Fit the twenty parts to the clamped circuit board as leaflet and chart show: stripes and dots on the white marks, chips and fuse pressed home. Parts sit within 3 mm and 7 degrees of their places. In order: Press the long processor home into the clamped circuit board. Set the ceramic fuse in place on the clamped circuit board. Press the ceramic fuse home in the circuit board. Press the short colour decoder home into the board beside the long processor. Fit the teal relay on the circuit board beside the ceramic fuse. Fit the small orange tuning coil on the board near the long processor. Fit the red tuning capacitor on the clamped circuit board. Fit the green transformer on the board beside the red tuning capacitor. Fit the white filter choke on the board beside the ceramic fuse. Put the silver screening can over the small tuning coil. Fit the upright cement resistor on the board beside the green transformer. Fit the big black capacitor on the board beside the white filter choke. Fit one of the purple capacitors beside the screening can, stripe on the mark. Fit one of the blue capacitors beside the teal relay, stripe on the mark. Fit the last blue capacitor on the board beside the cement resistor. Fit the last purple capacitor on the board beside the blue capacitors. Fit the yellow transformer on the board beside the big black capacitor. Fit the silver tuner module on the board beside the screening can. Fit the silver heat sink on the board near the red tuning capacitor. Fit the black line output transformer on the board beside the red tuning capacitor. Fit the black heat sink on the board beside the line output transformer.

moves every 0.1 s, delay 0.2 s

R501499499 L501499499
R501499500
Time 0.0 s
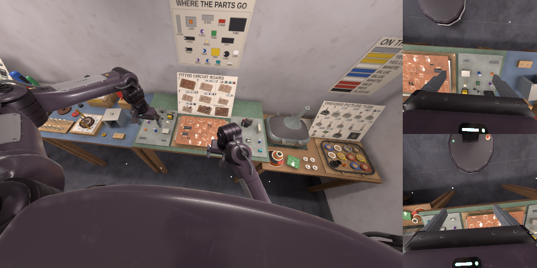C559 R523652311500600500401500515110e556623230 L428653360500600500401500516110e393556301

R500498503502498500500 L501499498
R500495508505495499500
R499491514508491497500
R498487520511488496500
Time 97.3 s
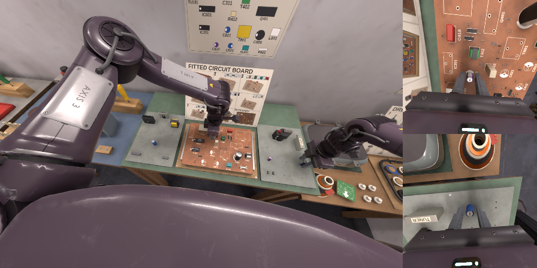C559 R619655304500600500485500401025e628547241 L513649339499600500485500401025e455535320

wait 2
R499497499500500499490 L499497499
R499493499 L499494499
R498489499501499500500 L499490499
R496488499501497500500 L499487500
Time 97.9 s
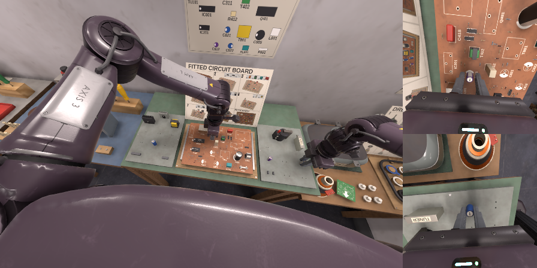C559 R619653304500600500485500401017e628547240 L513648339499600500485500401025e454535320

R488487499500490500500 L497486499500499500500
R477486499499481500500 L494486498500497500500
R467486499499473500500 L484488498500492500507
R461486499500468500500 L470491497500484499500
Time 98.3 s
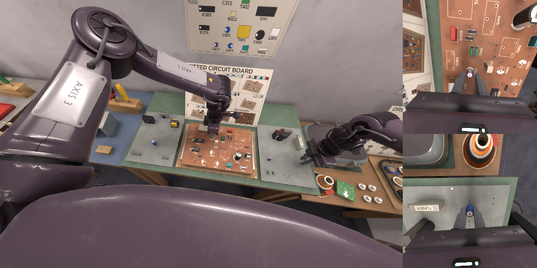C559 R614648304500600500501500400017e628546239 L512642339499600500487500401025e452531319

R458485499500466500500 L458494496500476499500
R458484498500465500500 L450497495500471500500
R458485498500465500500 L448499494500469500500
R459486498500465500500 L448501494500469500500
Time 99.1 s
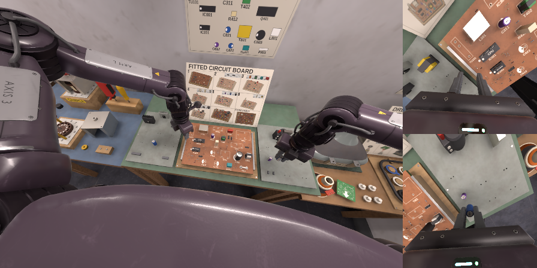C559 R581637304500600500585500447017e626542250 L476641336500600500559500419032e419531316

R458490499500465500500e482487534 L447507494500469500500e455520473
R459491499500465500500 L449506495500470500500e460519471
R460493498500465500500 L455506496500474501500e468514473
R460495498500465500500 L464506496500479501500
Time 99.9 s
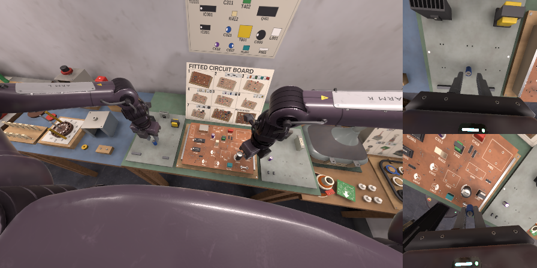C559 R545630304501600500586500550017e610533278 L439646332501600500599499483032e386542294

R461508498500465501500
R461509498500466501500e463500524
R466512498500470501500e464501520 L501499499
R473512499500476501500e471503514
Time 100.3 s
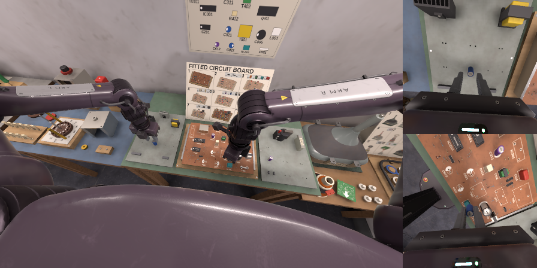C559 R528633303501600500548500588017e595533291 L438647332500600500599500485032e385544293

R482511499501483501500e481507509
R491510498501491500500
R498509498500497500500
R500507499
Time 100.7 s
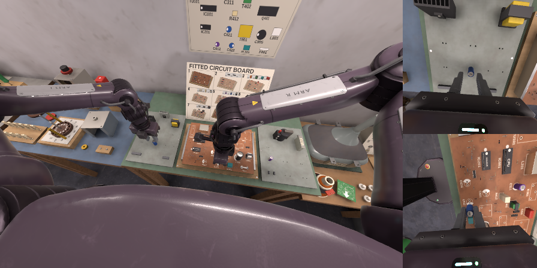C559 R517639303501600500516500599017e581535298 L438647332500600500599500485032e385544293

R500505499
hold
R501500499
hold
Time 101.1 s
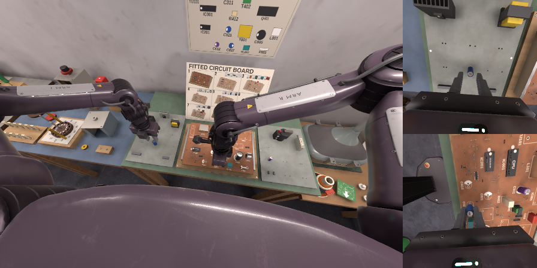C559 R516642303500600500516500599017e580536299 L438647332500600500599500485032e385544293

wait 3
R502500499 L502499499
R503500499
hold
hold
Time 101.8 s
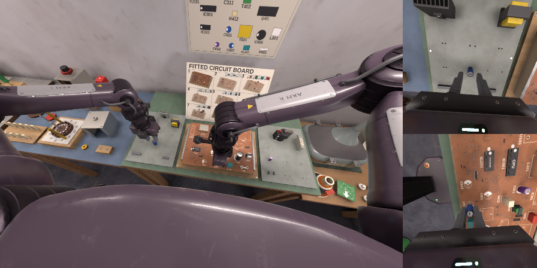C559 R517642303500600500516500599017e581536299 L439647332500600500599500485032e385544293

hold
R500502499 L501502499
R500505499500499499500 L501505498
R501508499 L501508498
R501508499 L500509499
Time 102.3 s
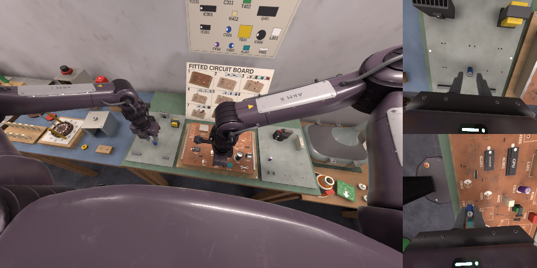C559 R517643303501600500515500599017e580537299 L439648332500600500599500485032e386545294

R501507499 L500509499
R501505499 L501509499
R501503499 L501507499
R501503499 L500505499
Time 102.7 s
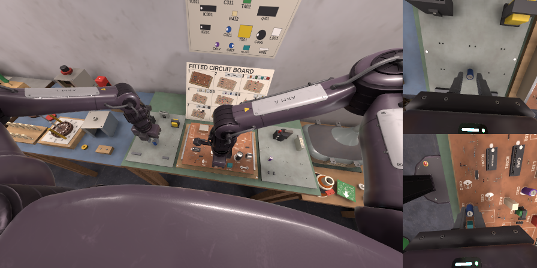C559 R517646303501600500515500599017e579539300 L439651332500600500599500485032e386546295

R501503499
L501501499
hold
R501501499
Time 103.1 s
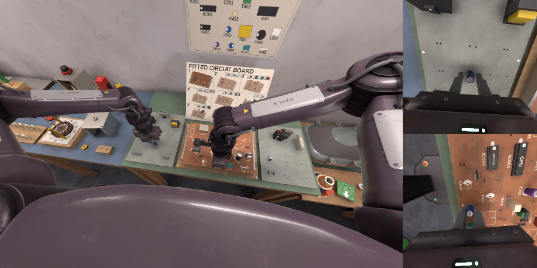C559 R517647303501600500515500599017e579540300 L438654332500600500599500485032e387547295

hold
hold
R501500499
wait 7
R501499499500500500510 L501499499500500500479
hold
hold
hold
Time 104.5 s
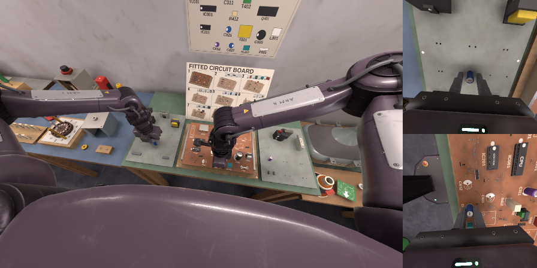C559 R517647303501600500515500599017e579540300 L439654332500600500599500485032e387547295

hold
hold
L500498499
R500496499 L500495499500500500490
R500493499 L501491498
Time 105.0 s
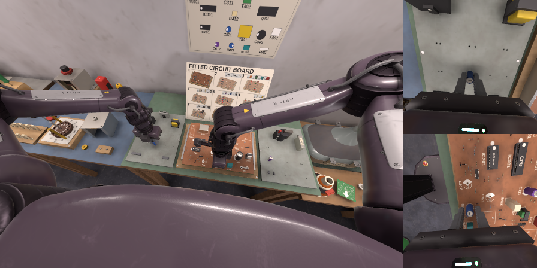C559 R517647303501600500515500599027e579540300 L439654332500600500599500485017e387547295

R500489499 L504488498
R502486498500501500500 L510486497
R505485498500503500500 L524485495
R511485500501507500504 L537484492
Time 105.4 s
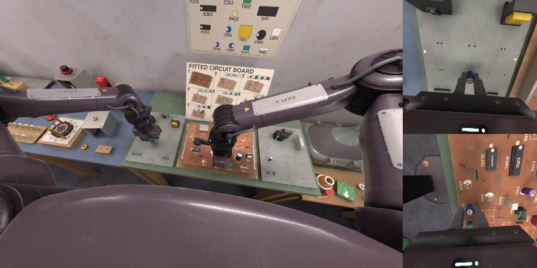C559 R517644303501600500515500599027e580538299 L439651332500600500599500485017e386546295

R524487502500516500500 L546484489
R538489503500525500500 L551484488e532493528
R548492504500532500500 L553485488e535493528
R553495504500535500500 L553487488e540496527
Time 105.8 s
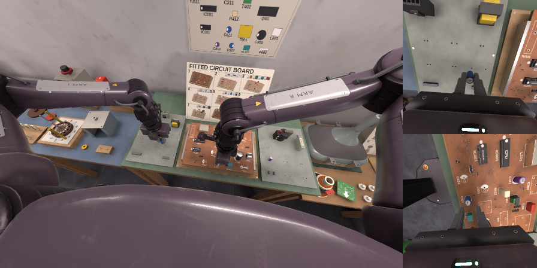C559 R525637304501600500533500594027e591534294 L457644329500600500599500485016e397543305

R554499504500536500500 L553490488e542498525
R553503504501537500500 L552492489e543499522
R553509505501537500500 L551495489e545501519
R553513505500536500500 L551497488e550500516
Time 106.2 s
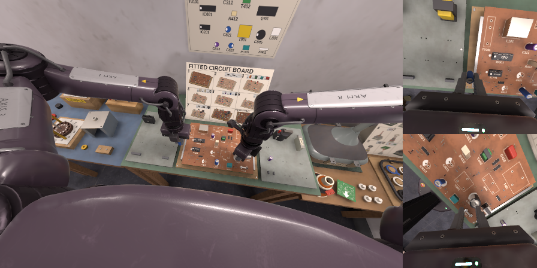C559 R547636306501600499577500564027e610536278 L479639324500600500599500485016e415542316

R553515504500536500500 L551499489e553494512
R550517504501534499500 L548502490e550495508
R540515504501528499500 L539505491e541501504
R529512503500521500500 L528506493e529506502
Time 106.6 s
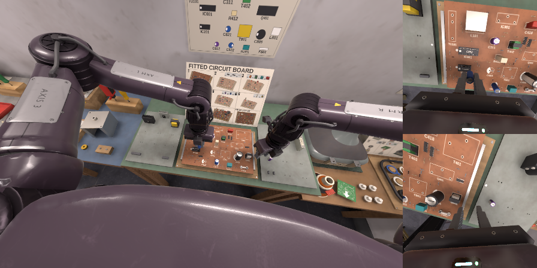C559 R568641308500600499598500519031e619539266 L499638320499600500599501485016e432540320

R516508502500512500500 L515506496
R506505500500505499500 L506505499
R501503499 L500503499
L499501499
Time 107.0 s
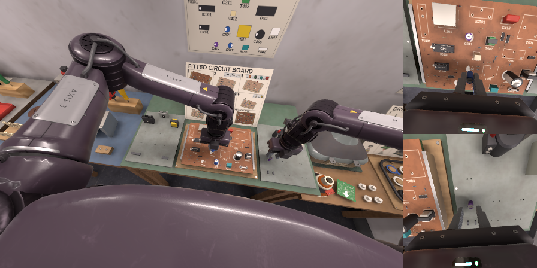C559 R582648310500600500599500486031e622543260 L513641317500600500599500485016e445543322

R499499500501500500500
hold
R499499499
hold
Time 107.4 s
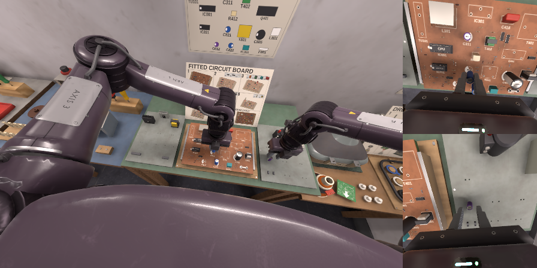C559 R582648310500600500599500485031e623543259 L513642317500600500599500485016e446543322

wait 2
R498499499 L498499499
R497499500 L497499499
hold
L498500500
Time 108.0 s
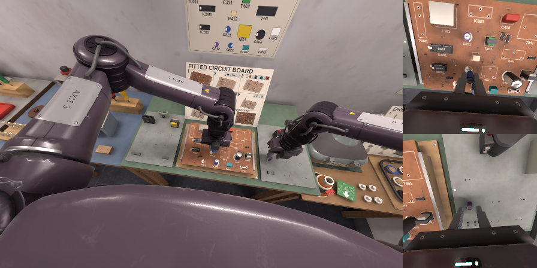C559 R582648310500600500599500485031e623543260 L513642317500600500599500485016e445543322

hold
hold
R500502499 L499502499
R500504499 L499505499
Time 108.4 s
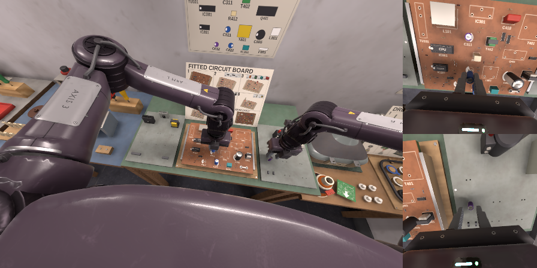C559 R582648310500600500599500485031e623543260 L512642317500600500599500485016e445543322

R499507499 L499508500
R499508499 L499508500
R499508499e499509503 L499507499
R499508499e499510503 L499505498
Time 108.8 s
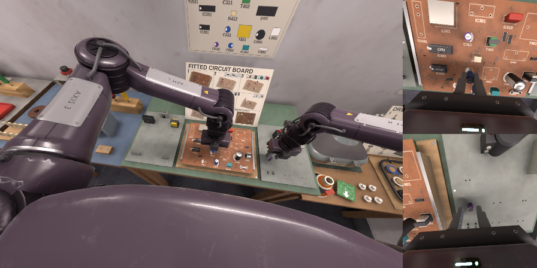C559 R582651310500600500599500485031e622545261 L513644317500600500599500485016e446545322

R499507499e499507503 L499504499
R499505499 L499503500
L499502499
R499501499 L499501499
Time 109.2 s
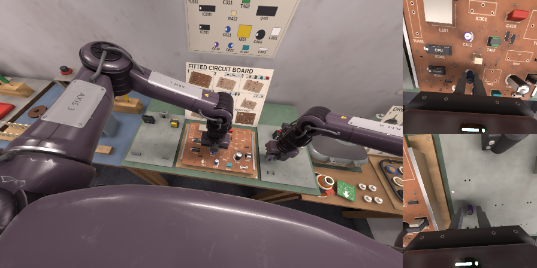C559 R582654310500600500599500485031e622547261 L513647317500600500599500485016e446546322

hold
L499501499499500500500
hold
hold
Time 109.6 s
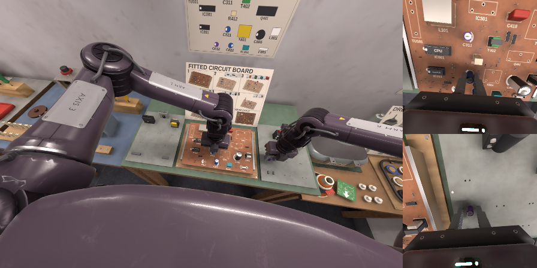C559 R582655310500600500599500485031e622548261 L513647317500600500599500485016e446546322

R499499500 L499499499
hold
hold
hold
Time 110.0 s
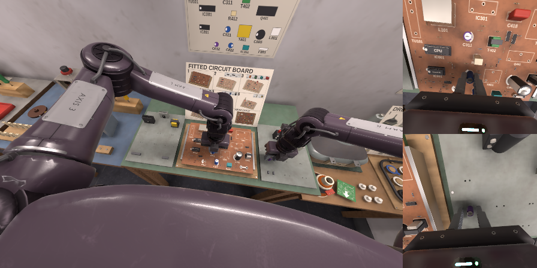C559 R582655310500600500599500485031e622548261 L513647317500600499599500485016e446546322

R499499499500500500479 L499499499500500500510
R499499499
hold
hold
hold
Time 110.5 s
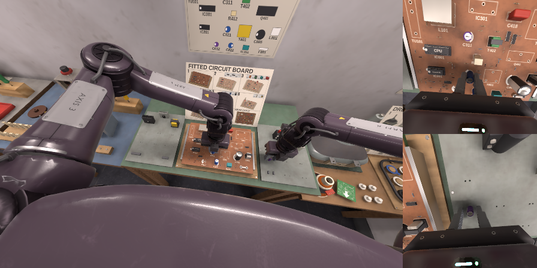C559 R582655310500600500599500485019e622548261 L513647317500600499599500485026e446546322

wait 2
R499496499500500500492 L499497499
R499492499 L499494499
R497485499 L498490499
R493478498 L498486499
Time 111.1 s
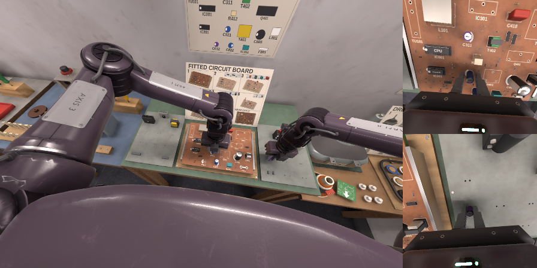C559 R582654310500600500599500485015e622547260 L513646317500600499599500485026e446545322

R482473498 L497485501500499499500
R469471497 L494486503500496499521
R459470497 L486488510500489500500
R453471497e483487528 L477491519500481500500e483486498
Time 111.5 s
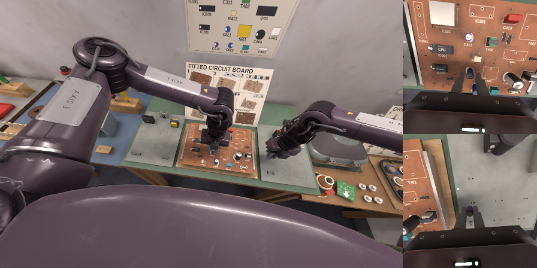C559 R578646310500600501599500485015e622545260 L512642317500600499599500485026e444543322

R451476496e478486533 L470494525500475500500e478486496
R451480496e474482533 L466496529501471500500
R451486496e469484534 L464499530501469500500
R451490496e465481533 L463501530500469500500
